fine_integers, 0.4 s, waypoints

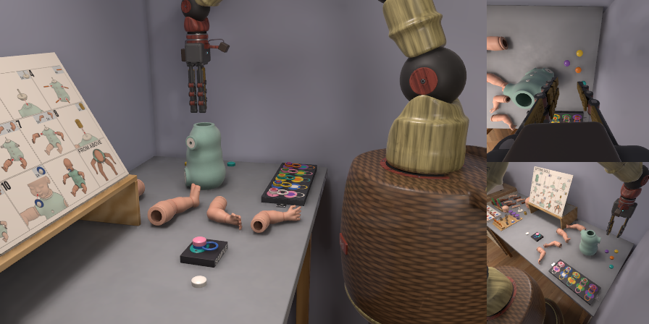R 542 -420 209, -1 1 -100, -24 -97 -1, 42. Base. Camera 460 936 437, -3 -96 -29, -100 4 -1
54215,-41986,20937,-31116,3733,207,4160,0,0,0

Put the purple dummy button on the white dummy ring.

56837,-42218,13348,-31120,3733,73,4162,-9,-21,0
